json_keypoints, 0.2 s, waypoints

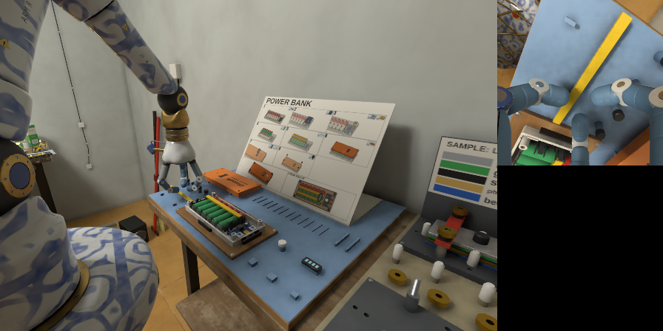R 356 281 891, 1 0 -100, 98 18 1, 25, tips 0 -20 133, 18 10 132, -18 10 133. Base. Camera 197 -349 1184, 48 81 -33, 86 -51 -1
{"arm": {"points": [355.2, 281.5, 1011.4, 334.0, 277.4, 891.2, 378.2, 285.3, 891.6], "thumb": [0.0, -20.3, 132.7], "index": [18.0, 10.3, 132.4], "middle": [-17.5, 10.3, 132.6]}, "base": [0.0, 0.0, 0.000]}

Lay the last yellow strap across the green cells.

{"arm": {"points": [356.5, 275.6, 1008.1, 335.2, 271.4, 888.0, 379.6, 279.3, 888.3], "thumb": [0.0, -20.2, 132.7], "index": [18.1, 10.4, 132.3], "middle": [-18.1, 10.2, 132.6]}, "base": [0.0, 0.1, 0.000]}
